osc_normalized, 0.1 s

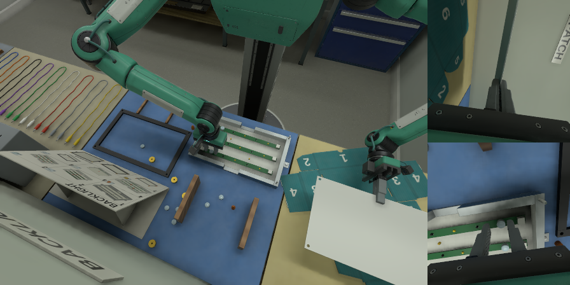R 448 -45 811, 0 0 -100, 0 -100 0, 29. L 464 503 896, 100 0 0, 0 1 100, 1. Base. Camera 793 131 1549, -44 -21 -87, -38 93 -3

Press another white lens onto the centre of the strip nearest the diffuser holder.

[0.117, 0.077, 0.006, 0.000, 0.000, 0.000, 0.47, 0.000, 0.000, 0.000, 0.000, 0.000, 0.000, 1.00, 0.000, 0.000, 0.000]
